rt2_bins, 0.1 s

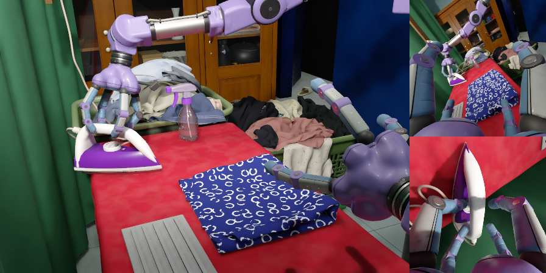R 786 -557 120, 37 12 -92, 93 -4 36, 73, tips 0 -47 179, 47 0 179, 0 46 179, -48 2 176. L 604 47 220, -34 -94 0, -91 33 26, 195, tips 0 110 179, 110 0 179, 0 -110 179, -110 0 179. Camera 1121 437 491, -51 -77 -37, -82 56 -4

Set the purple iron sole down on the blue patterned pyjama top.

0 128 128 128 128 128 128 162 128 129 128 128 128 128 128 127 128 126 128 128 128 128 128 128 128 128 0 128 128 128 128 128 128 128 128 128 128 128 128
